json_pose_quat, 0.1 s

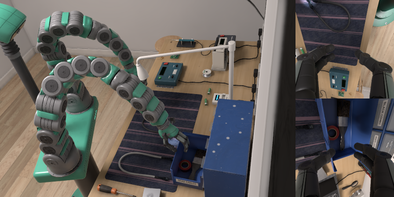R 638 -250 167, 38 -19 -90, 87 -27 42, 42, tips 0 -30 145, 12 29 146, -12 29 146. L 439 185 210, 16 -5 -99, -94 30 -17, 45, tips 0 32 145, 12 -31 146, -12 -30 146. Camera 677 -1162 1304, -11 75 -66, 99 0 -16
{"right": {"position": [0.638, -0.250, 0.167], "rotation": [0.194, 0.789, 0.574, 0.099], "gripper": 0.042, "thumb": [0.000, -0.030, 0.145], "index": [0.012, 0.029, 0.146], "middle": [-0.012, 0.029, 0.146]}, "left": {"position": [0.439, 0.185, 0.210], "rotation": [0.051, -0.589, 0.804, -0.069], "gripper": 0.045, "thumb": [0.000, 0.032, 0.145], "index": [0.012, -0.031, 0.146], "middle": [-0.012, -0.030, 0.146]}}

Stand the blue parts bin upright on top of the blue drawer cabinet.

{"right": {"position": [0.626, -0.234, 0.162], "rotation": [0.231, 0.779, 0.563, 0.152], "index": [0.012, 0.028, 0.146]}, "left": {"rotation": [0.052, -0.589, 0.804, -0.069], "gripper": 0.046, "thumb": [0.000, 0.033, 0.144]}}
